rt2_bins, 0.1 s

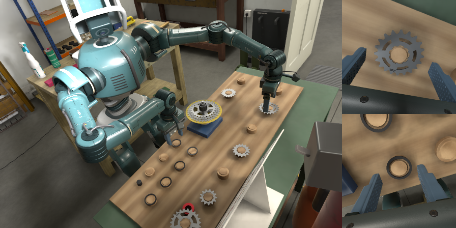R 356 -40 59, 0 1 -100, -14 -99 -1, 56. L 598 335 69, 1 0 -100, 11 -99 0, 98. Base. Camera 868 -501 774, -56 51 -65, 76 62 -17

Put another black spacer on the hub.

0 128 128 123 128 128 128 125 128 128 128 128 128 128 27 128 128 128
